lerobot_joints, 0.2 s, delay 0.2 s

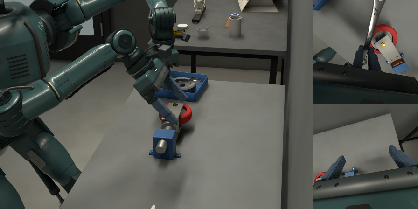R joints 89 23 -70 87 -122 82 47, 618 -60 215, 62 15 -77, 23 -97 -1, 110. L joints 116 46 -112 104 -73 83 106, 451 206 133, -1 -1 -100, 79 -62 0, 13. Torso joints 257. Base. Camera 1096 -1073 804, -41 79 -46, 89 45 -3
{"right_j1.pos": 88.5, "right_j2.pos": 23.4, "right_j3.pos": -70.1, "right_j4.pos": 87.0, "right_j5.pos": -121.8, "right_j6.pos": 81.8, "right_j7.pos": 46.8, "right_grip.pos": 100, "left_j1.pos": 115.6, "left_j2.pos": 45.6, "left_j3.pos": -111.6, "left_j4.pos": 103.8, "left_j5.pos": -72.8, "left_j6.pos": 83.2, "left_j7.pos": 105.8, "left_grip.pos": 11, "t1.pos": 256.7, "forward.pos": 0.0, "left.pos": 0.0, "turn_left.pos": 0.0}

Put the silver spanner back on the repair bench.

{"right_j1.pos": 88.5, "right_j2.pos": 23.4, "right_j3.pos": -70.1, "right_j4.pos": 87.0, "right_j5.pos": -121.8, "right_j6.pos": 81.8, "right_j7.pos": 46.7, "right_grip.pos": 100, "left_j1.pos": 113.9, "left_j2.pos": 45.3, "left_j3.pos": -113.5, "left_j4.pos": 94.9, "left_j5.pos": -73.3, "left_j6.pos": 82.6, "left_j7.pos": 113.5, "left_grip.pos": 0, "t1.pos": 256.5, "forward.pos": 0.0, "left.pos": 0.0, "turn_left.pos": 0.0}
